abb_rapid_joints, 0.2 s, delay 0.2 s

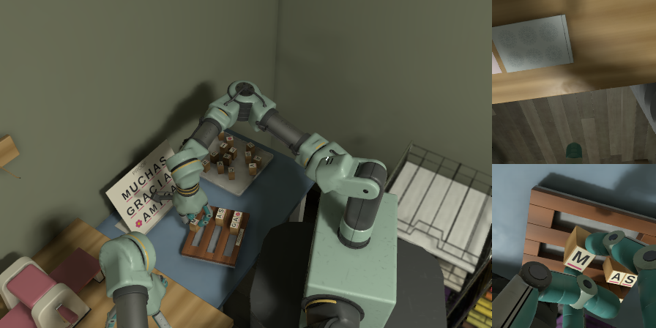R joints 103 33 -96 113 -112 106 -29, 441 -122 106, 0 0 -100, -26 -97 0, 29, tips 0 27 106, 18 9 147, -17 9 147. L joints 126 46 -100 111 -102 120 -67, 411 227 248, 0 0 -100, 0 -100 0, 142, tips 0 82 147, 71 -41 147, -71 -41 147. Torso joints 254. Base. Camera 119 580 1161, 16 -66 -73, -97 -23 0
T_ROB_R: MoveAbsJ [103.5,32.8,-95.7,112.6,-112.4,105.7,-29.5], vmax, fine, tool0;
T_ROB_R: g_MoveTo 28.6;
T_ROB_R: Set_thumb [0.0,27.1,105.8];
T_ROB_R: Set_index [18.0,9.4,146.9];
T_ROB_R: Set_middle [-17.2,9.1,147.1];
T_ROB_L: MoveAbsJ [126.3,46.5,-99.6,110.8,-102.0,120.1,-66.8], vmax, fine, tool0;
T_ROB_L: g_MoveTo 142.1;
T_ROB_L: Set_thumb [0.0,82.0,146.6];
T_ROB_L: Set_index [71.1,-41.0,146.5];
T_ROB_L: Set_middle [-71.1,-41.0,146.5];
Set_torso [254.4];
Set_base [0.0,0.0,0.0];

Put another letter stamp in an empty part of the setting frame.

T_ROB_R: MoveAbsJ [103.4,30.3,-96.3,113.0,-111.8,103.4,-39.8], vmax, fine, tool0;
T_ROB_R: g_MoveTo 13.9;
T_ROB_R: Set_thumb [0.0,27.0,105.5];
T_ROB_R: Set_index [7.2,8.3,143.2];
T_ROB_R: Set_middle [-7.1,8.3,144.1];
Set_base [0.0,0.1,0.0];
